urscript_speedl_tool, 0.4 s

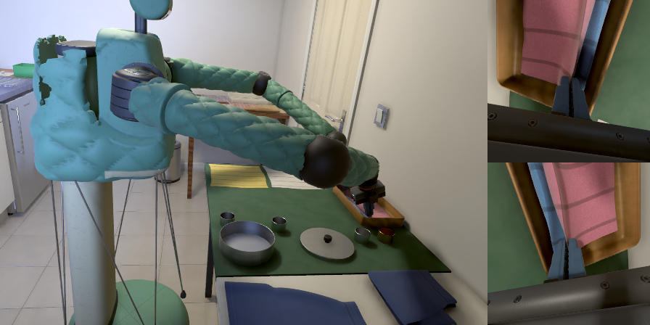R 529 602 1153, 33 93 19, 93 -35 13, 3. L 499 604 1369, 36 93 -9, -93 35 -13, 2. Base. Camera 646, 3 36 93, 100 -9 0

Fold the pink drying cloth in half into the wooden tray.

speedl(in_tool([-0.002, -0.014, 0.003, 0.00, 0.00, 0.00]), a=5) # right
rq_move(241) # right
speedl(in_tool([0.000, 0.013, 0.004, -0.01, 0.00, 0.00]), a=5) # left
rq_move(255) # left
set_base([0.000, 0.000, 0.000])
